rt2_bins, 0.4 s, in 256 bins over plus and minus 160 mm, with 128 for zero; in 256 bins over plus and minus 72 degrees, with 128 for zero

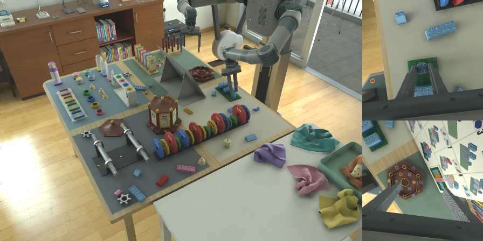R 579 -170 1017, 0 0 -100, 80 -60 0, 112. L 467 203 839, 3 37 -93, 100 -8 0, 30. Base. Camera 1712 1479 2024, -41 -65 -64, -84 54 0

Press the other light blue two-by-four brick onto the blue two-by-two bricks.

0 128 128 128 128 128 128 33 127 128 118 128 128 128 255 128 128 128
